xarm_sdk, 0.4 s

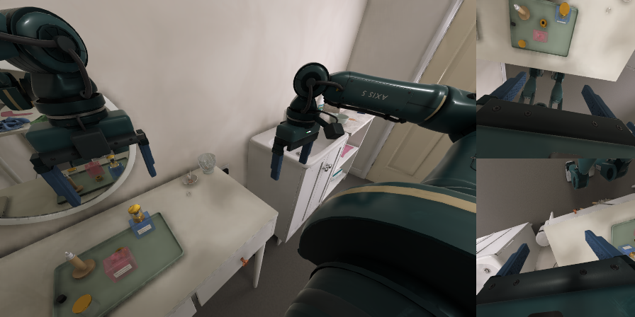R 285 -385 295, 0 3 -100, 2 100 3, 110. L 416 -25 349, 0 0 -100, 0 -100 0, 110. Base. Camera 98 -56 550, 65 -53 -55, -63 -78 0
right.set_servo_cartesian([284.9, -385.4, 294.8, 178.3, -0.2, 179.1])
right.set_gripper_position(850)
left.set_servo_cartesian([415.8, -24.7, 348.8, 180.0, 0.0, 0.0])
left.set_gripper_position(850)
base.move(0.0, 0.0, 0.0)

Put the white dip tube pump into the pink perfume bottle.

right.set_servo_cartesian([304.7, -350.9, 268.6, 162.4, -5.5, 170.8])
left.set_servo_cartesian([415.9, -24.7, 348.7, 180.0, 0.0, 0.0])
base.move(0.0, 0.2, 0.0)
